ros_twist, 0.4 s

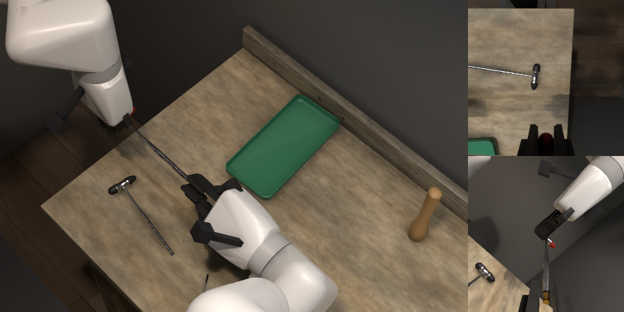R 418 -53 1008, 0 100 2, 68 -2 73, 13. L 397 144 1032, 0 0 -100, 0 100 0, 15. Camera 27 -536 2136, 36 37 -85, 71 -70 0

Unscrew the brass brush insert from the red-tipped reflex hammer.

right_twist: {linear: {x: 0.000, y: 0.000, z: -0.001}, angular: {x: 0.01, y: 0.01, z: 0.00}}
right_gripper: {position: 0.000}
left_twist: {linear: {x: 0.000, y: 0.000, z: 0.000}, angular: {x: 0.00, y: 0.00, z: 0.00}}
left_gripper: {position: 0.000}
